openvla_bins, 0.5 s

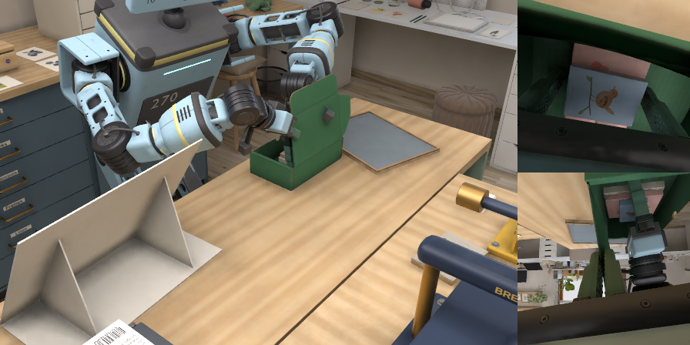R 85 -97 1428, 59 24 77, -75 -20 63, 5. L 122 -39 1600, 11 90 43, -66 39 -65, 97. Base. Camera 808, 0 -86 -52

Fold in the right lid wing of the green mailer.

128 128 128 128 128 128 3 126 98 112 128 128 128 226 128 128 128
